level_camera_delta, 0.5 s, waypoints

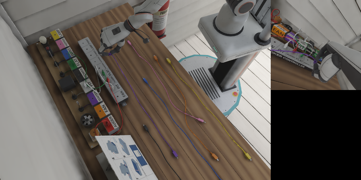R -150 1010 743, -29 96 -2, -88 -28 -38, 0, tips 22 51 154, 26 80 157, 9 64 89, -15 61 80, -32 59 72. Base. Camera 1119, 0 89 46, 100 0 0

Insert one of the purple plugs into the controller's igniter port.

R485498494487493491501t504519491i504482490m500501499r500501499l500500499 B500500500
